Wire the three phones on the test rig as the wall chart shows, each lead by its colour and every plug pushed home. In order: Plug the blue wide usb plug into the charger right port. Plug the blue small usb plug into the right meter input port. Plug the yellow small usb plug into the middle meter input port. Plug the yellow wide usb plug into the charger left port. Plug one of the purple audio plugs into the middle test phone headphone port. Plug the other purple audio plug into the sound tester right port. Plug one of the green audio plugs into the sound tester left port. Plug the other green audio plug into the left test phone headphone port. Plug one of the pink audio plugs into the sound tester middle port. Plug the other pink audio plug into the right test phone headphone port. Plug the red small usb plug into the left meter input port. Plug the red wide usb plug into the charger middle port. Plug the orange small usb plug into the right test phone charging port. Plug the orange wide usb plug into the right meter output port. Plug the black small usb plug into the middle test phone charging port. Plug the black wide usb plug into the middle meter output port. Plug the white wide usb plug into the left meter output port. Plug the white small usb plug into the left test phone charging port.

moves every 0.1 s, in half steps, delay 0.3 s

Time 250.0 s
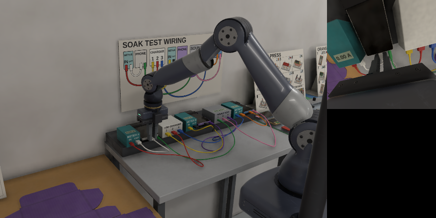C520 R488629522498600504584500554011e549524483

R501498503
R502498501
hold
R504498501
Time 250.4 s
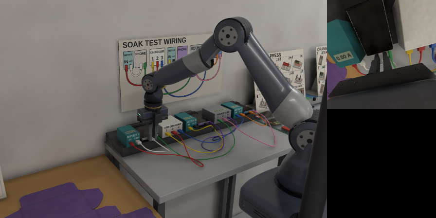C520 R488629522498600504584500554011e550524483

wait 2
R504498501500500500515
R504498501500500500505
hold
R503498499502500501500
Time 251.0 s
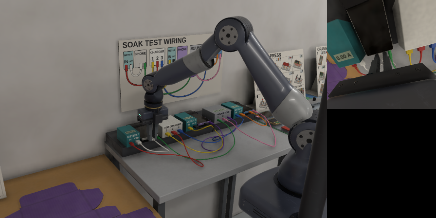C520 R488629522497600505584500554011e550524483

R503492499
R503482497
R510464497500500500540
R516442497500500500540
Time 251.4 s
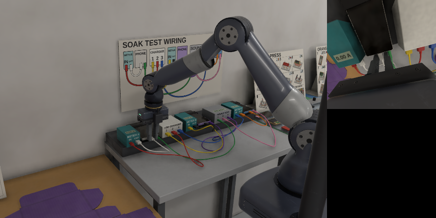C520 R488629522497600505584500554016e550524483

R535432502498500499540
R559432512498500499540
R576438518498500499540
R582442520498500499533
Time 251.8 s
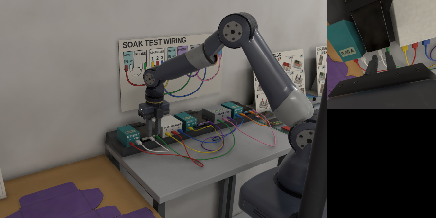C520 R490622522497600505584500554029e554520481

R580444519499500497500
R582444520497500497500
R581444522
R581444522499500497500
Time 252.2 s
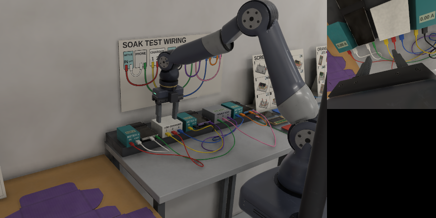C520 R504608525497600504584500554065e566511478

R582444520499500497500
R580444519497500497500
R578446520
R570452518
